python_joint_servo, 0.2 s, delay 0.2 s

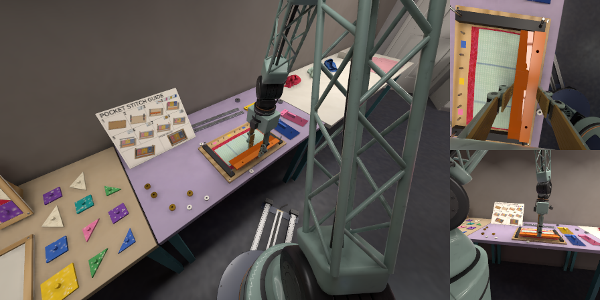R joints 10 31 130 1 19 54, 595 -103 70, 1 0 -100, -91 -42 -1, 66. Torso joints 37. Base. Head -13 48. Camera 57 192 705, 66 -15 -74, -23 -97 0
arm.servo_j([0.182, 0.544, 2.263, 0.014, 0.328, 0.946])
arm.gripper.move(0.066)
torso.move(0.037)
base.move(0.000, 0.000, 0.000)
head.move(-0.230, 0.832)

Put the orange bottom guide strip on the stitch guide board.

arm.servo_j([0.181, 0.557, 2.261, -0.005, 0.325, 0.964])
arm.gripper.move(0.056)
